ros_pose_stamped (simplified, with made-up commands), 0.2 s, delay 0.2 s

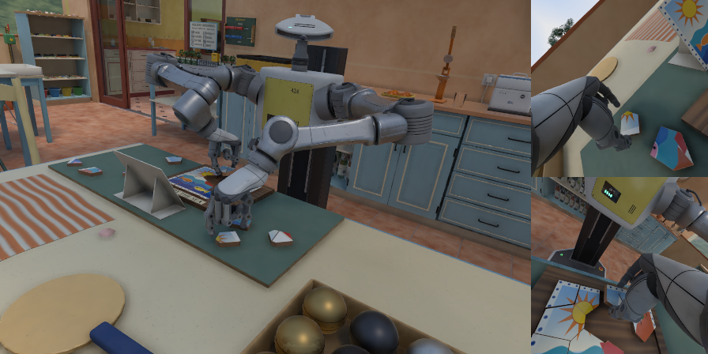R 493 29 62, -9 2 -100, -94 33 10, 23, tips 14 23 134, 16 77 136, 7 47 71, -11 46 63. L 746 264 53, 2 -1 -100, -96 28 -2, 41, tips 12 -11 134, 16 -91 135, 7 -47 80, -11 -43 71. Base. Camera 1250 690 444, -77 -52 -37, -58 81 8
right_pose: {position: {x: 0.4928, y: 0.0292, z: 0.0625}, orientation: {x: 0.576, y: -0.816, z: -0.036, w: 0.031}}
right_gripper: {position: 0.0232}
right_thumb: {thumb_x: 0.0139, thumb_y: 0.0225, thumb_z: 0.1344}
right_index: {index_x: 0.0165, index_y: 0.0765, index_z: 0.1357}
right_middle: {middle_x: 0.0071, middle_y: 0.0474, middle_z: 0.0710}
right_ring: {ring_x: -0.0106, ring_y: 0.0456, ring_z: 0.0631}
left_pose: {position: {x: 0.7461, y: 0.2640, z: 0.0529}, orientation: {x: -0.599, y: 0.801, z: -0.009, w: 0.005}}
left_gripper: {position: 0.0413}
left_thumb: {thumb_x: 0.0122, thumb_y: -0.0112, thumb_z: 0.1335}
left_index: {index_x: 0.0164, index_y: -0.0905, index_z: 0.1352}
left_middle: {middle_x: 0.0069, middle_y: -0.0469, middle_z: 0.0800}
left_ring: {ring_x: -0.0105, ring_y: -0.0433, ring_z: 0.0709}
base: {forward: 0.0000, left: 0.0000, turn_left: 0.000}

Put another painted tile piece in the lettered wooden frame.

right_pose: {position: {x: 0.4922, y: 0.0304, z: 0.0554}, orientation: {x: 0.575, y: -0.817, z: -0.038, w: 0.029}}
right_gripper: {position: 0.0087}
right_thumb: {thumb_x: 0.0139, thumb_y: 0.0294, thumb_z: 0.1333}
right_index: {index_x: 0.0166, index_y: 0.0699, index_z: 0.1346}
right_middle: {middle_x: 0.0070, middle_y: 0.0474, middle_z: 0.0709}
right_ring: {ring_x: -0.0106, ring_y: 0.0456, ring_z: 0.0630}
left_pose: {position: {x: 0.7473, y: 0.2652, z: 0.0447}, orientation: {x: -0.597, y: 0.802, z: -0.008, w: 0.004}}
left_gripper: {position: 0.0416}
left_thumb: {thumb_x: 0.0124, thumb_y: -0.0109, thumb_z: 0.1336}
left_index: {index_x: 0.0164, index_y: -0.0907, index_z: 0.1353}
left_middle: {middle_x: 0.0069, middle_y: -0.0469, middle_z: 0.0801}
left_ring: {ring_x: -0.0105, ring_y: -0.0433, ring_z: 0.0705}
